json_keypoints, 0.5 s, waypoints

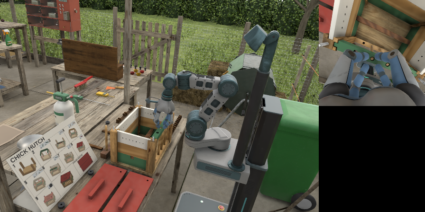R 379 139 254, 8 3 -100, -37 -93 -5, 31, tips 0 -24 157, 24 0 157, 0 26 158, -25 0 157. Base. Camera 57 1245 950, 26 -85 -45, -94 -33 8
{"arm": {"points": [369.5, 135.9, 373.7, 388.7, 162.8, 255.5, 369.7, 115.2, 252.7], "thumb": [0.0, -23.9, 157.4], "index": [24.0, 0.0, 157.3], "middle": [0.0, 26.4, 157.8], "ring": [-24.5, 0.0, 157.5]}, "base": [0.0, 0.0, 0.000]}

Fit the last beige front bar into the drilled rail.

{"arm": {"points": [387.1, 140.7, 389.4, 405.9, 166.9, 271.1, 387.6, 120.9, 268.4], "thumb": [0.0, -23.8, 157.5], "index": [24.1, 0.0, 157.3], "middle": [0.0, 24.5, 158.0], "ring": [-24.5, 0.0, 157.8]}, "base": [-0.2, 0.0, 0.000]}
